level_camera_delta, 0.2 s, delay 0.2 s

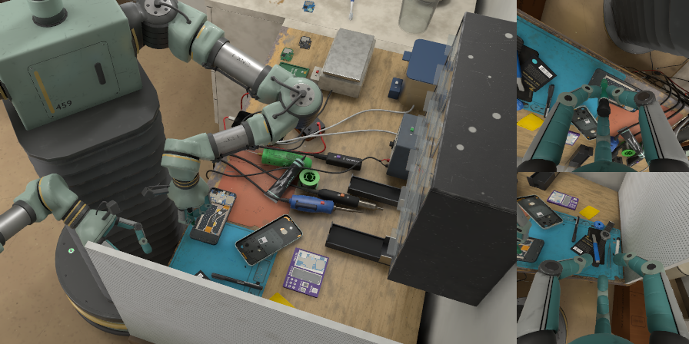R -250 1118 552, 78 50 -38, -51 15 -85, 36, tips 0 -26 146, 23 13 147, -22 12 146. L -145 1164 696, 0 100 0, -64 0 77, 6, tips 0 14 146, 9 -5 147, -8 -3 146. Base. Camera 1259, 1 82 58, 100 -1 0

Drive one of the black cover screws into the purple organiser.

R500500500500500500501t500501500i499500499m500500500 L502497502500459500526t501468478i472525472m522519480 B500500500
